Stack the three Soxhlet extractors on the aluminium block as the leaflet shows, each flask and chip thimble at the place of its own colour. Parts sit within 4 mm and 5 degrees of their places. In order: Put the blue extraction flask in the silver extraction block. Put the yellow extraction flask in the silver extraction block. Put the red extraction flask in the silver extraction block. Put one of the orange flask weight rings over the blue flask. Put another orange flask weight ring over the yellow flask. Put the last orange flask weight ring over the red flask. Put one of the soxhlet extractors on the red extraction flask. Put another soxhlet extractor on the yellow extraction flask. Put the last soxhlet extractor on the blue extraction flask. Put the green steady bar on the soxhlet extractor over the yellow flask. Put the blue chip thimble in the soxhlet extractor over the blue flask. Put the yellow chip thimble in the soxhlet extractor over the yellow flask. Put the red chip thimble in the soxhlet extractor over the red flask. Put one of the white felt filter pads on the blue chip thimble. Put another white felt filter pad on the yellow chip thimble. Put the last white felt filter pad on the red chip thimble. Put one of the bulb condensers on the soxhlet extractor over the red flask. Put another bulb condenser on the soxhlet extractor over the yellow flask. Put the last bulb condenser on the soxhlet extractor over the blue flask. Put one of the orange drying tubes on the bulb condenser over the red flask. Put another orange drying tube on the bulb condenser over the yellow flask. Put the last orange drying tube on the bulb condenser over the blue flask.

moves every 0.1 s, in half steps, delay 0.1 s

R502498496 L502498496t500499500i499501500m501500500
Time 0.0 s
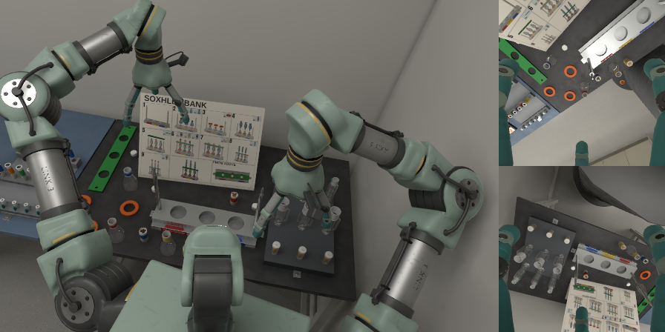C547 R533642354500600500406500534142t500418647i571541647m429541647e596611343 L456647433500600500594500466142t500582647i571459647m429459647e409608383

L499502498t500491500i492505500m508505500
L494508499t500488500i490506500m510506500
R501498497 L491514501t500489500i490505500m510506500
L489516502500498500500t500492500i491505500m509505500
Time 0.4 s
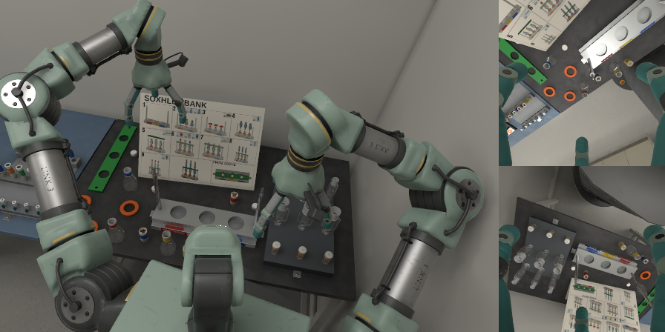C547 R533642354500600500406500534142t500418647i571541647m429541647e596611343 L456648433500600500594500466131t500574647i564463647m436463647e409608384

L488522503500494500500t500494500i490505500m510506500
L484530505500490500500t500495500i490506500m510506500
L481538507500488500500t500495500i491506500m510505500
L479542508500488500500t500493500i490506500m510506500
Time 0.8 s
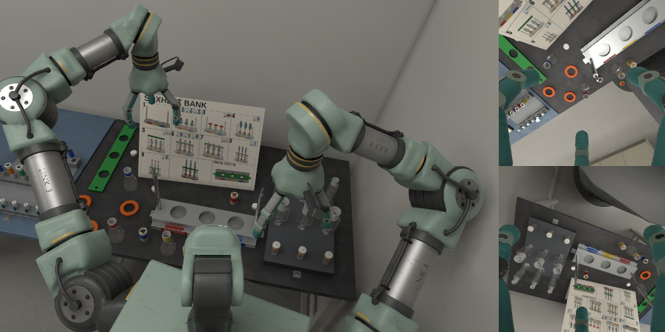C547 R533642354500600500406500534142t500418647i571541647m429541647e596611343 L453653434500600499595500470104t500564647i551471647m449471647e407611384

L476544508500486500500t500492500i490506500m510506500
L475548509501484502500t500492500i490506500m510506500
L475548509503484501500t500492500i490506500m510506500
L475550509500484500500t500491500i489506500m510506500
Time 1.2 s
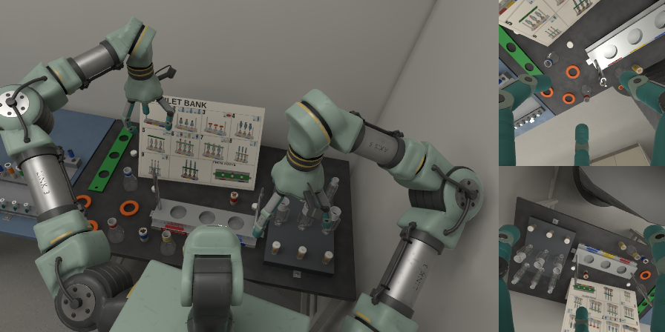C547 R533642354500600500406500534142t500418647i571541647m429541647e596611343 L449662436500600500598500478080t500554647i539478647m461478647e403616385

L473550510500484500500t500492500i489506500m511506500
L473552510500482500500t500489500i489506500m511506500
L474550511500482500500t500488500i495503500m505503500
L474550511500484500500t500487500i495503500m505503500
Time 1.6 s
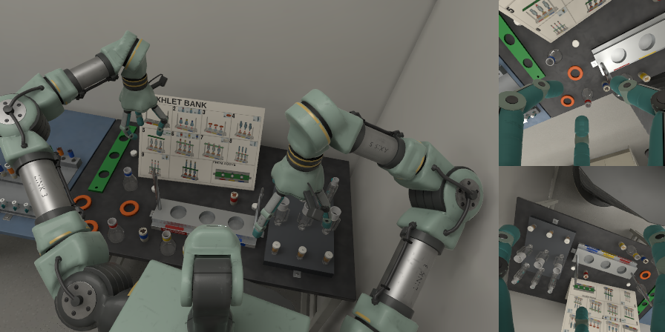C547 R533642354500600500406500534142t500418647i571541647m429541647e596611343 L444671438500600500599500488053t500542647i527485647m473485647e399622385

L473550510500484500500t500487500
L473552510503484501500t500496499i493504498m507504498
L473552510503482501500t500490496i485509494m515509494
L474550511501482502500t500496499i497502499m503502499
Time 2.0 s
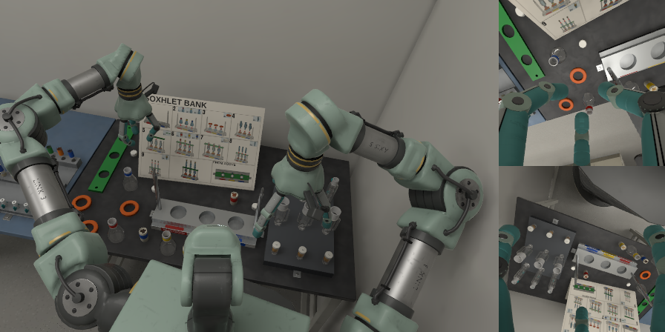C547 R533642354500600500406500534142t500418647i571541647m429541647e596611343 L440680441500600499600500497039t500530647i523487647m477487647e396628385

L474550511500484500500t500498501i505497502m495497502
L476550510500484500500i508495503m492495503
L475552509500484500500
L473552510500482500500
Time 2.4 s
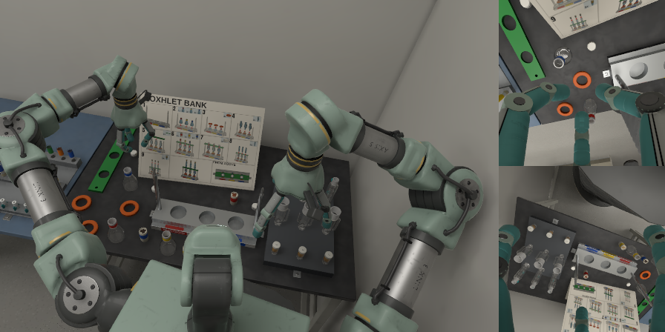C547 R533642354500600500406500534142t500418647i571541647m429541647e596611343 L434690443500600500600500509035t500527647i522488646m478487646e394634385

L473552510500482500500
L476550510502484499500
L476552510502484499500
L476552510501484502500
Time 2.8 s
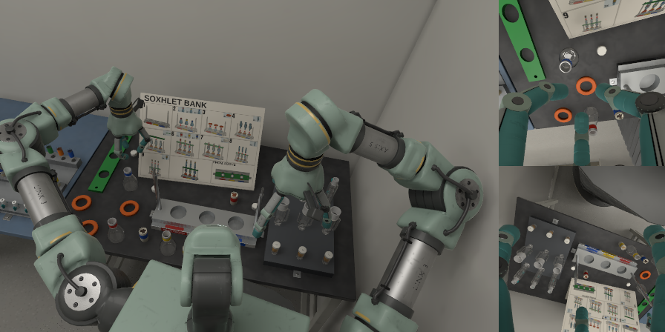C547 R533642354500600500406500534142t500418647i571541647m429541647e596611343 L430700446500600500598500519037t500527647i523487647m478487647e393639385

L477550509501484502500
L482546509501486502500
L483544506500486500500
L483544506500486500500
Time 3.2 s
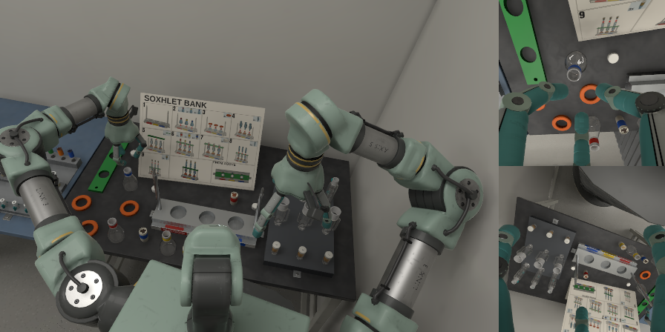C547 R533642354500600500406500534142t500418647i571541647m429541647e596611343 L426710448500600500596501528037t500527647i523487647m477487647e392644386

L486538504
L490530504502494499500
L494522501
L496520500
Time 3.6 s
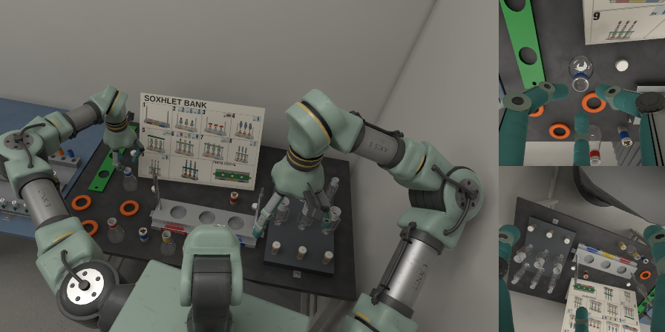C547 R533642354500600500406500534142t500418647i571541647m429541647e596611343 L423716449500600500594500533037t500527647i523487647m477487647e392647386

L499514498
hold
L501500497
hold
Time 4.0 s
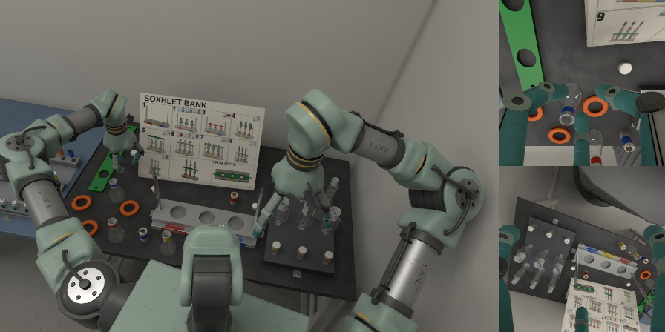C547 R533642354500600500406500534142t500418647i571541647m429541647e596611343 L423719449500600500594500534037t500527647i523487647m477487647e392649386

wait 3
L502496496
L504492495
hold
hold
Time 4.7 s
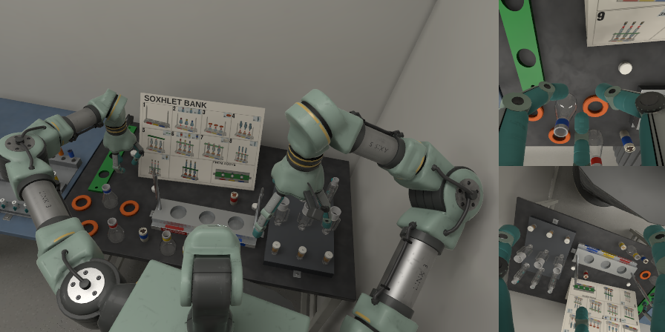C547 R533642354500600500406500534142t500418647i571541647m429541647e596611343 L423719449500600500594500534037t500527647i523487647m477487647e392649386

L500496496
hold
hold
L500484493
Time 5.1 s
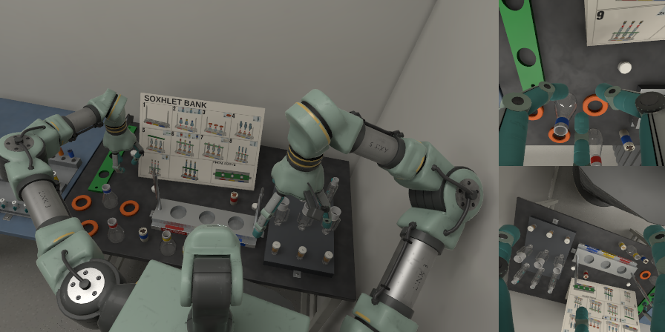C547 R533642354500600500406500534142t500418647i571541647m429541647e596611343 L423719449500600500594500534037t500527647i523487647m477487647e391649386

L496472486
L486464473
L474468458
L462478439
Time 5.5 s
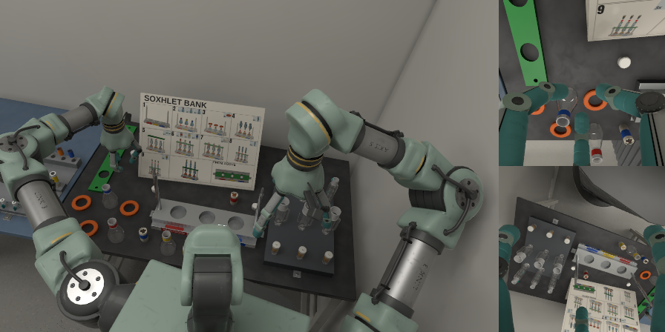C547 R533643354500600500406500534142t500418647i571541647m429541647e596611343 L421715447500600500594500534037t500527647i523487647m477487647e390647384

L454490425
L452504426
L457516435
L472526454
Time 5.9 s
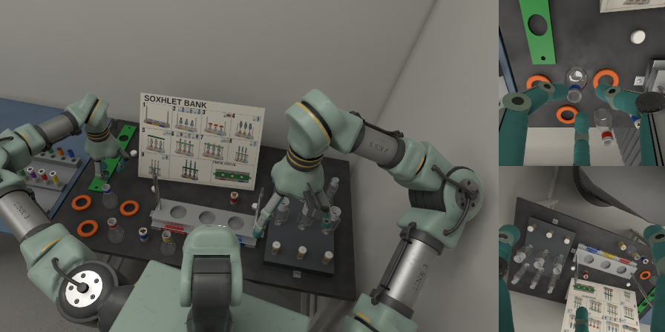C547 R533642354500600500406500534142t500418647i571541647m429541647e596611343 L413714435500600500594500534037t500527647i523487647m477487647e379648375

L484528470
L493520485
hold
hold
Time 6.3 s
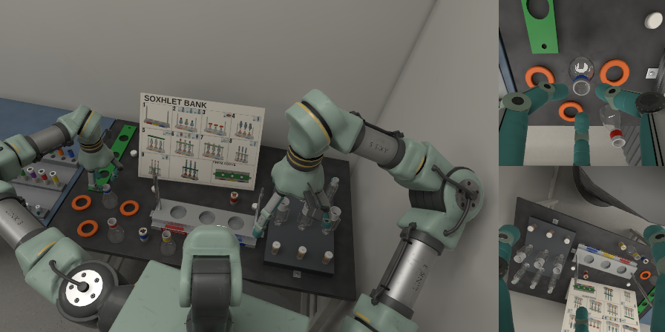C547 R533643354500600500406500534142t500418647i571541647m429541647e597611343 L410719430500600500594500534037t500527647i523487647m477487647e375650369

hold
L501508497
L501520497
L502534499
L502540499
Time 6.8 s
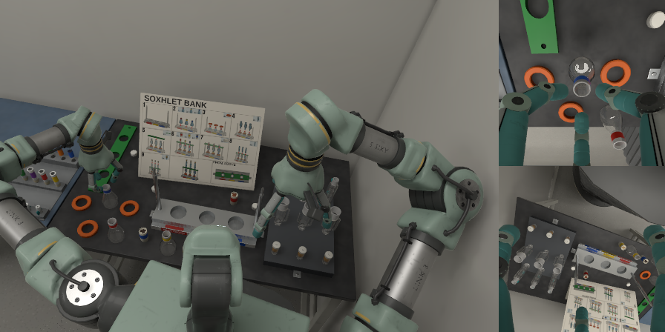C547 R533642354500600500406500534142t500418647i571541647m429541647e596611343 L410721430500600500594500534037t500527647i523487647m477487647e375651369

L502540499
L501532497
L501518497
hold
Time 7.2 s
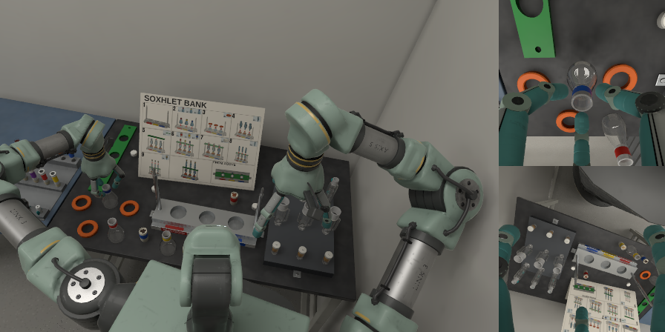C547 R533642354500600500406500534142t500418647i571541647m429541647e596611343 L410727430500600500594500534037t500527647i523487647m477487647e376653370

hold
Lt500496500i496502500m504502500
Lt500488500i490506500m510506500
Lt500488500i490506500m510506500
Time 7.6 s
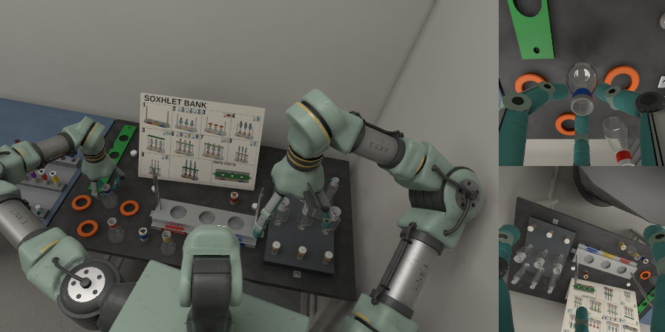C547 R533642354500600500406500534142t500418647i571541647m429541647e596611343 L410729430500600500594500534035t500526647i522487647m478487647e376653370

Lt500497499i496502499m504502499
Lt500496497i493504496m506504496
Lt500492495i489507493m511506493
hold
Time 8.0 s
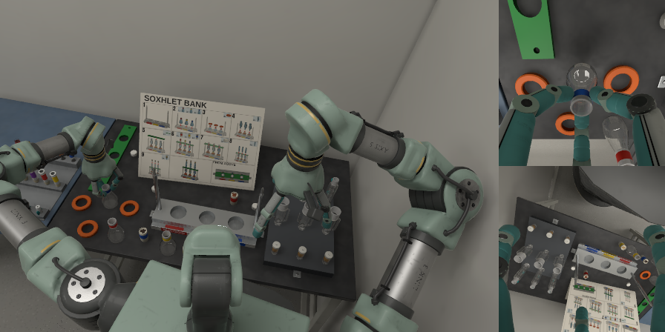C547 R533642354500600500406500534142t500418647i571541647m429541647e596611343 L410729430500600500594500534021t500519647i516490647m484491647e376653370

hold
L502478496i491506495m509505496
L505456497
L513426502
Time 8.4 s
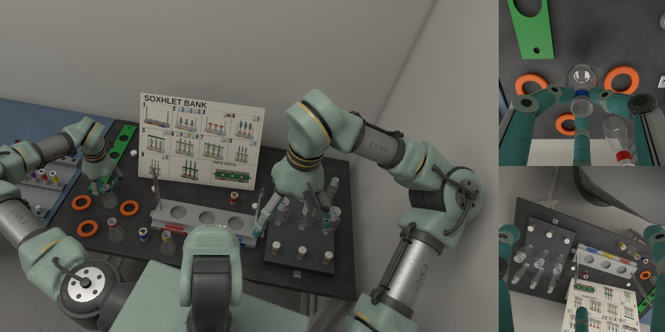C547 R533642354500600500406500534142t500418647i571541647m429541647e596611343 L410729430500600500594500534019t500518646i515491646m485492646e376653370

L525406506
L546394514
L566394520e541454543
L587404526
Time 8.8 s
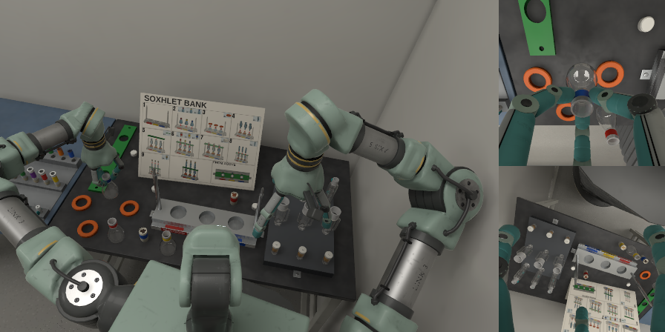C547 R533642354500600500406500534142t500418647i571541647m429541647e597611343 L413715432500600500594500534019t500518646i515491646m484492646e376649371

L601416527
L615430525
L621440521
L626452514
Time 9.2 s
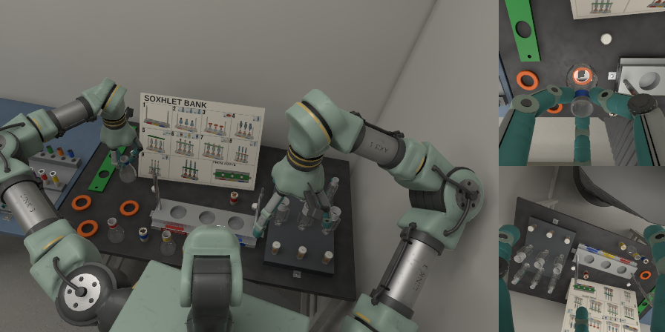C547 R533643354500600500406500534142t500418647i571541647m429541647e596611343 L430700437500600500594500534019t500518646i515491646m484492646e386641381

L629462503
L632476489
L632488474i492507495m510504495
L630504459
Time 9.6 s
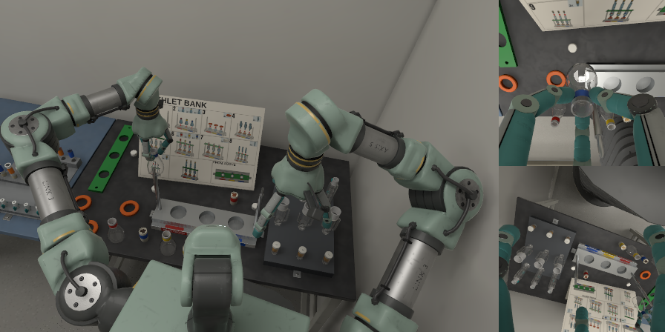C547 R533642354500600500406500534142t500418647i571541647m429541647e596611343 L452693438500600500594500534019t500518646i515491646m484492646e400636390

L627516450
L621526444
L617532439
L614540437
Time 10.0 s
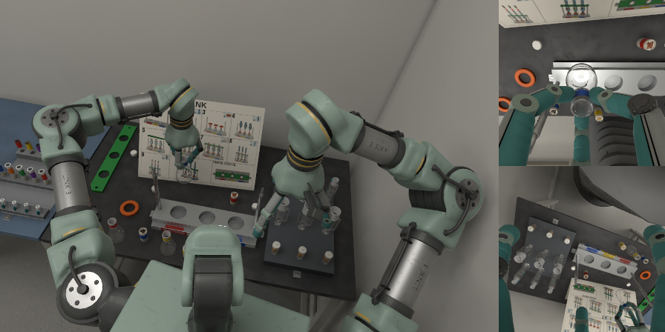C547 R533642354500600500406500534142t500418647i571541647m429541647e596611343 L475695431500600500594500534019t500518646i516492646m485491646e413637397

L613544435
L610548434
L607550434
L601552435
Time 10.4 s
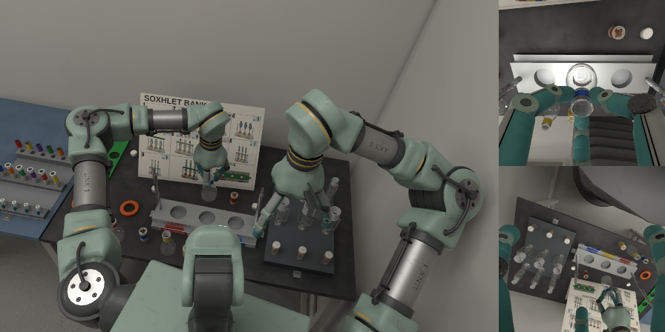C547 R533642354500600500406500534142t500418647i571541647m429541647e596611343 L495703420500600500594500534019t500518646i516492646m485491646e427641402

L591550441
L570546454
L549538465
L526522481
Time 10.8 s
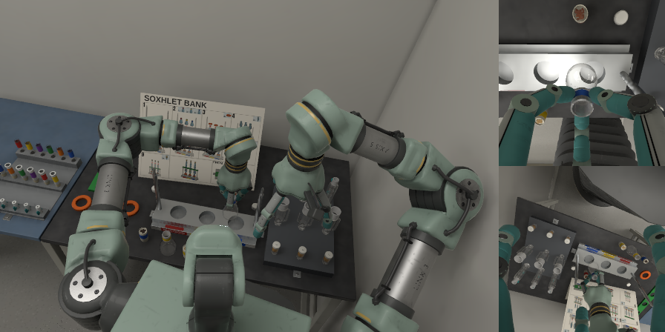C547 R534642354500600500406500534142t500418647i571541647m429541647e596611343 L511713410500600500594500534019t500518646i516492646m485491646e441648405

hold
hold
hold
hold
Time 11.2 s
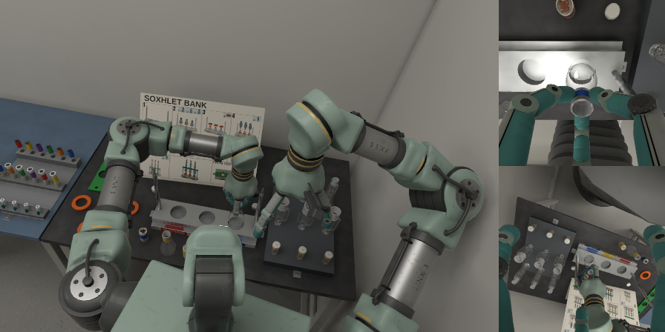C547 R534642354500600500406500534142t500418647i571541647m429541647e596611343 L514716408500600500594500534019t500518646i516492646m485491646e444650405

hold
hold
L499498498m508505496
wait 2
L501508497
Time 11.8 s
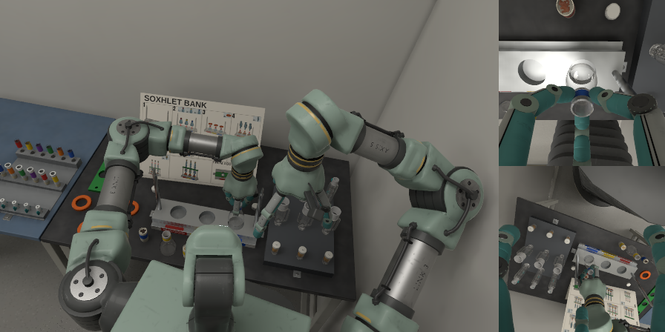C547 R534642354500600500406500534142t500418647i571541647m429541647e596611343 L514716408500600500594500534019t500518646i516492646m485492646e444650405

L502518496
L502526496
L501528497
L501532497
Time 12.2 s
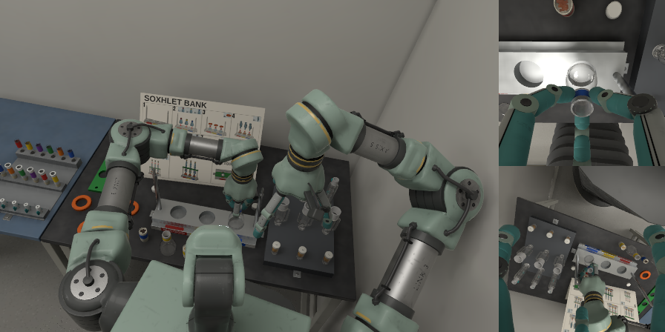C547 R534642354500600500406500534142t500418647i571541647m429541647e596611343 L514719408500600500594500534019t500518646i516492646m485492646e445652405

L499532498
L501522497
L499510498
hold
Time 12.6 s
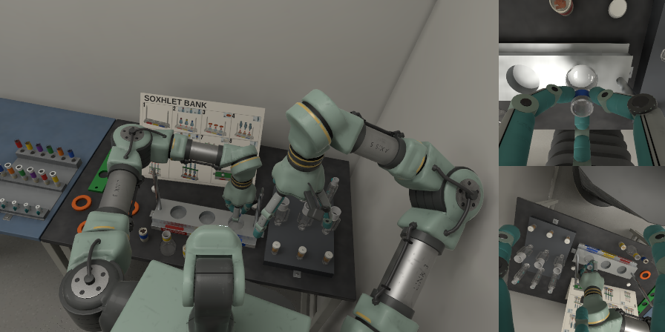C547 R534642354500600500406500534142t500418647i571541647m429541647e596611343 L515725408500600500594500534019t500518646i516492646m485492646e445656405

hold
Lt500494498i493504497m507504497
L501496497t500498499i498501499m502501499
Lt500501500i501500500m499500500
L501494497t500502500i502499500m498499500
L499482498t500503500i503499500m497498500
L499468498t500504500i504498500m497498500
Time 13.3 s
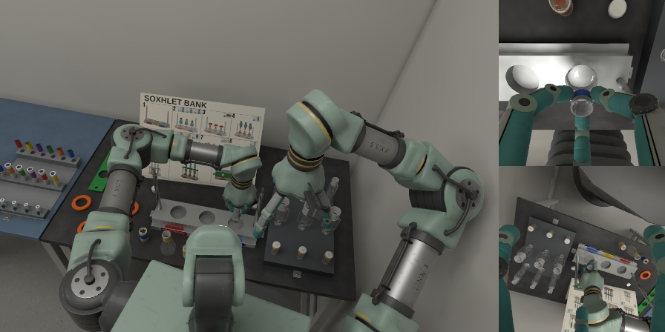C547 R534643354500600500406500534142t500418647i571541647m429541647e596611343 L515724408500600500594500534024t500520646i517490646m483491646e445656405

L498454497t500505500i504497500m495497500
L492450495t500504500i504497500
L478448490t500503500
L457448484m498499500
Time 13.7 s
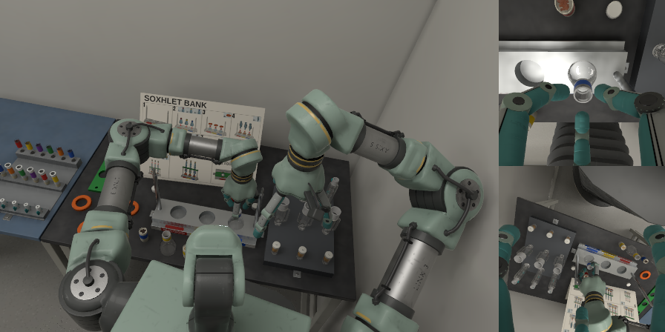C547 R534642354500600500406500534142t500418647i571541647m429541647e596611343 L514717408500600500594500534034t500525646i522487646m478488646e444652405

L430450475
L410452469
L394460462
L388468459
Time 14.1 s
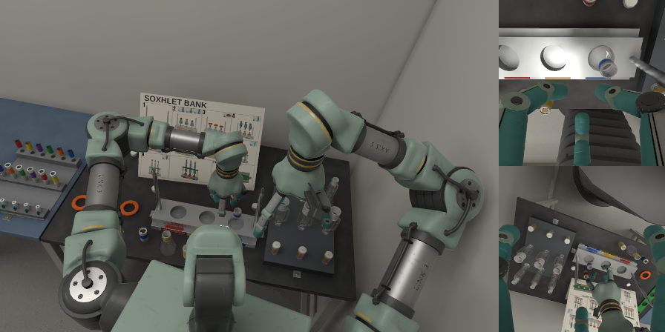C547 R534643354500600500406500534142t500418647i571541647m429541647e596611343 L504710405500600500594500534037t500526646i523487646m477487646e433646404

L385482456
L387494455
L389514454
L393528453
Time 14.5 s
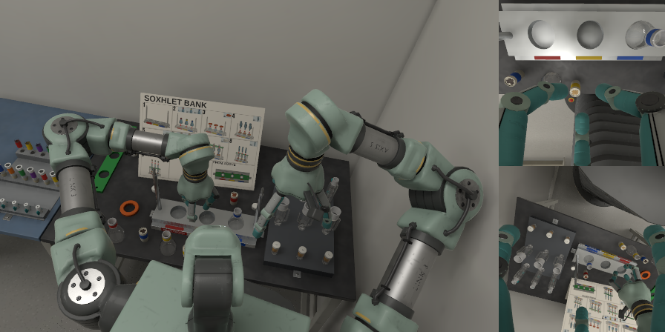C547 R533642354500600500406500534142t500418647i571541647m429541647e596611343 L482706397501600501594499534037t500526646i523487646m477487646e414644398

L405544457
L421552464
L445552475
L466544483
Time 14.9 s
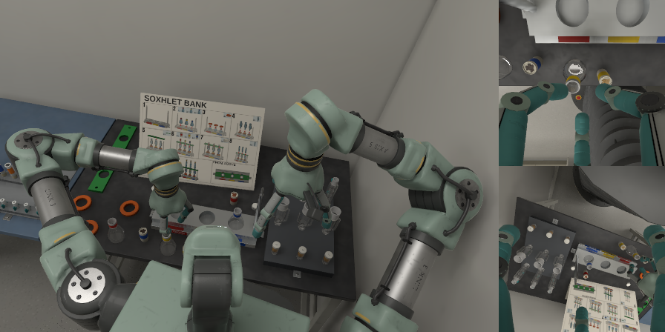C547 R533642354500600500406500534142t500418647i571541647m429541647e596611343 L465714390501600500594499534037t500526646i523487646m477487646e397649390

L486528492
hold
hold
hold
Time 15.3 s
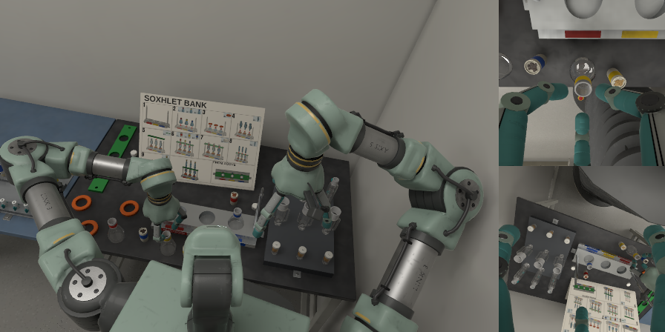C547 R533642354500600500406500534142t500418647i571541647m429541647e596611343 L462719389500600500594500534037t500526646i523487646m477487646e392652387

hold
hold
hold
L503496498
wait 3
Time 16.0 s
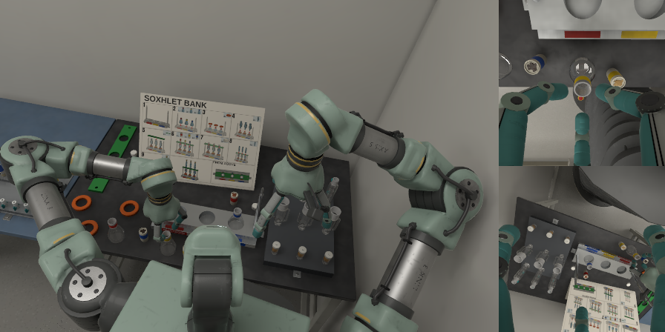C547 R533642354500600500406500534142t500418647i571541647m429541647e596611343 L462719389500600500594500534037t500526646i523487646m477487646e393652387

L502508496
L502520496
L502534496
L501540497
L501540497
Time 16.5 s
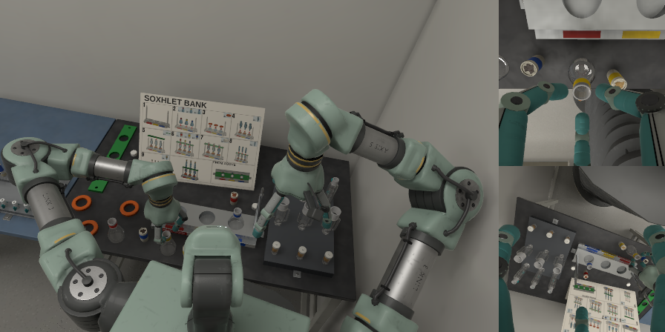C547 R533642354500600500406500534142t500418647i571541647m429541647e596611343 L462722389500600500594500534037t500526646i523487646m477487646e393654387

L501534497
L501520497
hold
hold
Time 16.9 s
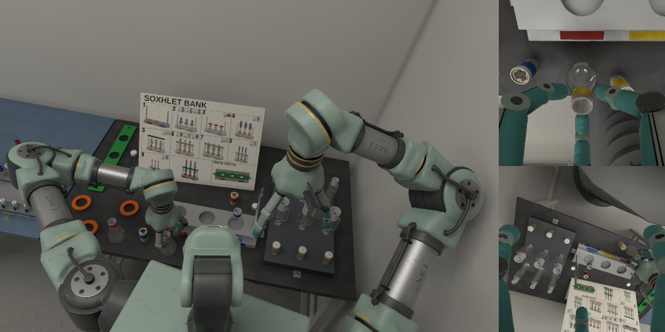C547 R533642354500600500406500534142t500418647i571541647m429541647e596611343 L462729389500600500594500534037t500526646i523487646m477487646e394658388

Lt500497500i497501500m503501500
Lt500489500i491505500m510505500
Lt500489500i491505500
Li493504500m507504500
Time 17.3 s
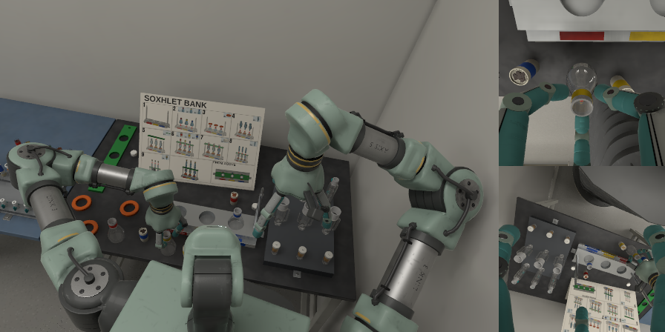C547 R533642354500600500406500534142t500418647i571541647m429541647e596611343 L462729389500600500594500534034t500525646i522487646m478488646e394658388

Lt500498499i496502498m503502498
Lt500495496i492505495m507504495
Lt500493496i490506494m510506494
Lm510505495
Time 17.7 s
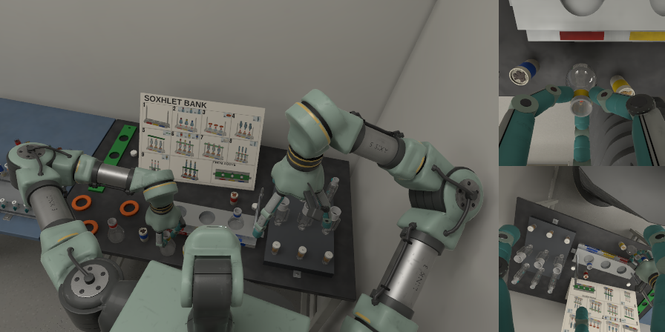C547 R533642354500600500406500534142t500418647i571541647m429541647e596611343 L462729389500600500594500534021t500518646i516490646m484491646e393658388

hold
hold
L502480499
L505460504
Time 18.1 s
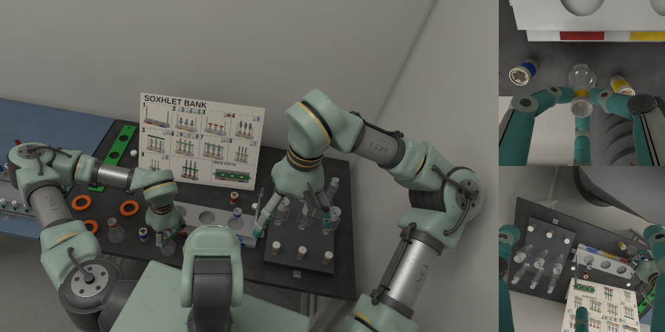C547 R533642354500600500406500534142t500418647i571541647m429541647e596611343 L462729389500600500594500534020t500517646i515491646m484492646e393658388

L518438517
L533428534
L554426553
L572432566
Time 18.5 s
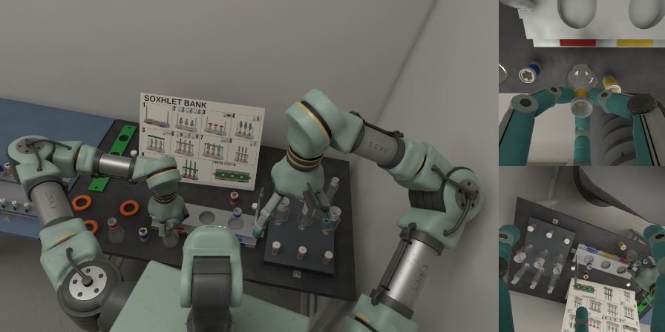C547 R533642354500600500406500534142t500418647i571541647m429541647e596611343 L466719393500600500594500534020t500517646i515491646m484492646e395653389

L590448573
L599466573
L594488564
L581506551
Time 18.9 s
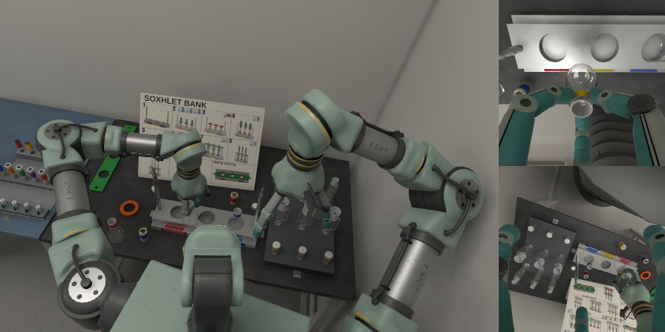C547 R533643355500600500406500534142t500418647i571541647m429541647e596611343 L481711406500600500594500534020t500517646i515491646m484492646e409648397

L556522533
L534528521
L515522509
Li492506496m510503496
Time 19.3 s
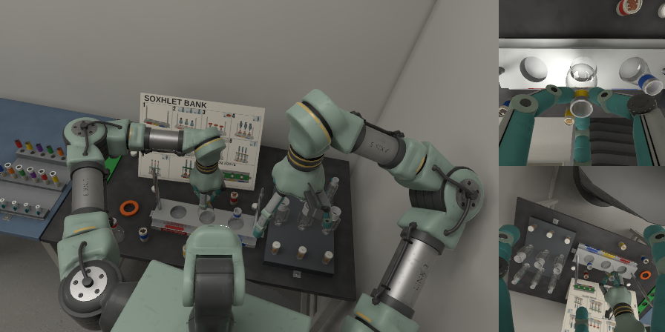C547 R534642354500600500406500534142t500418647i571541647m429541647e596611343 L491715412500600500594500534020t500517646i515491646m484492646e421649401

hold
hold
L502506499
L502516499
